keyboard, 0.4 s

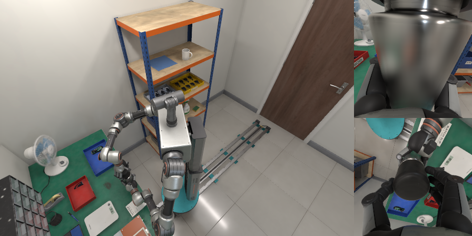R -423 1200 574, 0 100 0, -37 0 -93, 68, tips 0 -46 145, 23 34 146, 0 39 147, -23 31 146. L -442 1327 611, -57 0 82, 82 -1 57, 23, tips 0 24 143, 23 -16 144, 0 -17 144, -23 -18 144. Base. Camera 2237, -1 72 69, 100 2 0

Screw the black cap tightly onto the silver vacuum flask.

R> a1 f1 w1 e32 x16 thumb 0 11 -4 index 0 -6 -2 middle 0 -6 -2 ring 0 -7 -2 L> a2 s1 q3 x15
